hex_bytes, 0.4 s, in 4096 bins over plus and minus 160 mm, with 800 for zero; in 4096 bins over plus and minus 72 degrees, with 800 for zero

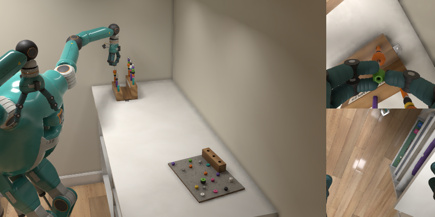R -462 606 1240, -1 100 0, 71 0 70, 126, tips 0 -75 146, 12 74 147, -12 74 147. L -311 795 2331, -3 100 3, 39 -1 92, 5, tips 0 12 129, 12 -10 131, -12 -10 131. Base. Camera 1772, 0 43 90, 100 0 0

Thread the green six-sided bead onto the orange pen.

8008008008008008000008008008008008008008008008008017FF862800800800FFF800800800800800800800800800800800800
